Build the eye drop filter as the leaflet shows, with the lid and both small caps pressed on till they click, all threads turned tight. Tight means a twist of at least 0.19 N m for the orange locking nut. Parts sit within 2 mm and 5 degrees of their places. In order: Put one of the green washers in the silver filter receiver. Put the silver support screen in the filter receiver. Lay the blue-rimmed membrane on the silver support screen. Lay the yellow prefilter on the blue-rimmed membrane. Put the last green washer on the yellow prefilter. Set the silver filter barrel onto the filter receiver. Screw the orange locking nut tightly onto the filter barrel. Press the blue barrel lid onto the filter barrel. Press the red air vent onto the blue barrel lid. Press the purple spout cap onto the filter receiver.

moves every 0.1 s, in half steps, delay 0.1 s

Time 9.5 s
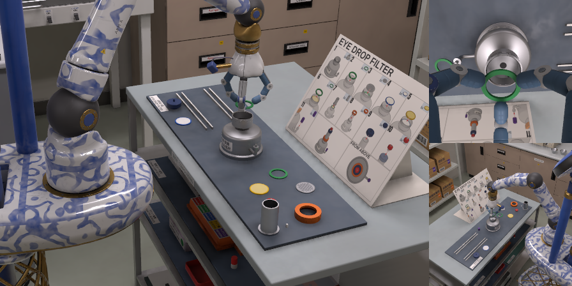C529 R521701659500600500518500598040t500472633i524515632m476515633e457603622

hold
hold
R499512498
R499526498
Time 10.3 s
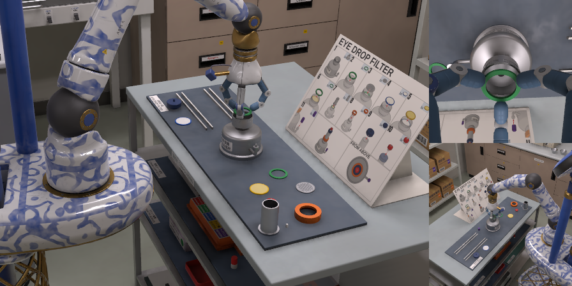C529 R521708658500600500518500598040t500472633i524515632m476515633e459604624

R500512500
hold
hold
hold
Rt500502499i497498499m503498499
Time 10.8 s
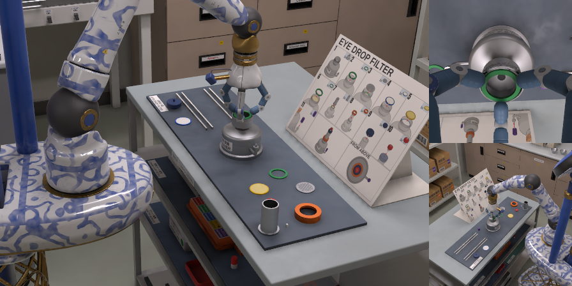C529 R521709658500600500518500598040t500472633i524515632m476515633e459605624

Rt500499500i499500500m501500500
Ri501501500m499501500
Rt500498500i502501500m498501500
Rt500497500i503502500m497502500
Ri502501500m497501500
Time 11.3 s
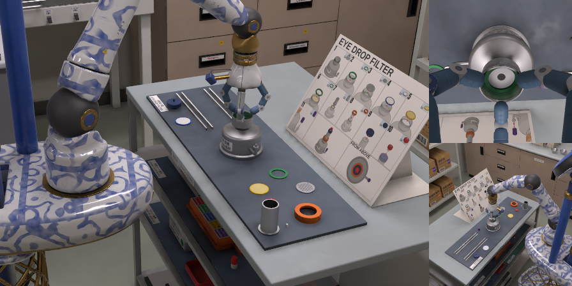C529 R521709658500600500518500598043t500471633i525515633m475515633e459605624

hold
hold
R502490496500498500500
R508476490500494500500i501500500
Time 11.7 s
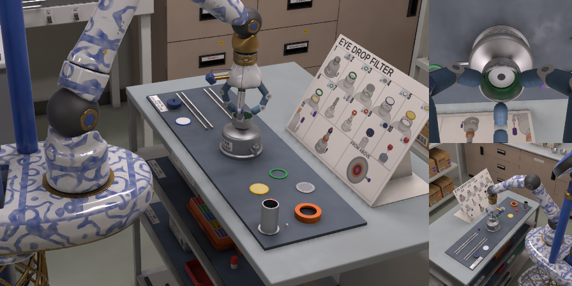C529 R521709658500600500518500598047t500469633i526516633m473516633e459605624

R524474471500488500500
R545486444500484500500
R562506426500482500500
R565524419500480500500
